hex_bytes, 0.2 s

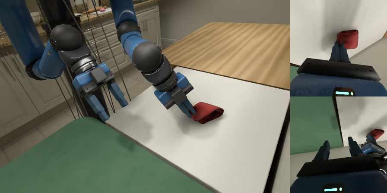R -123 287 366, 44 81 -39, 65 0 76, 60. L 94 357 406, 49 87 -1, 83 -47 30, 5. Base. Camera 1199, -7 57 82, 99 12 0

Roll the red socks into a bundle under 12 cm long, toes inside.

8008008008008008005DC800800800800800800B86800800800
